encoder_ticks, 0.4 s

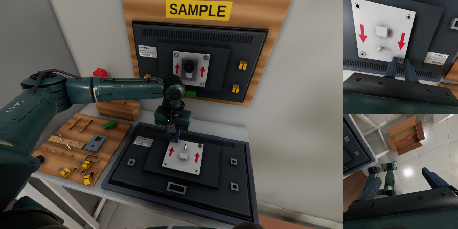R joints 106 79 -74 126 -67 114 -127, 305 -325 317, 0 0 -100, 0 -100 0, 110. L joints 76 43 -87 100 80 -85 63, 463 189 79, 0 0 -100, -11 99 0, 22. Torso joints 396. Base. Head 24 41. Camera 106 34 532, 69 31 -66, 41 -91 0
3258,2942,1206,3481,1283,3341,598,110,2918,2543,1056,3182,2953,1079,2763,22,396,0,0,2048,2321,2517

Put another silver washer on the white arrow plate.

3258,2942,1206,3482,1284,3341,599,110,2927,2672,1077,3288,2975,1061,2706,22,396,0,0,2048,2321,2517
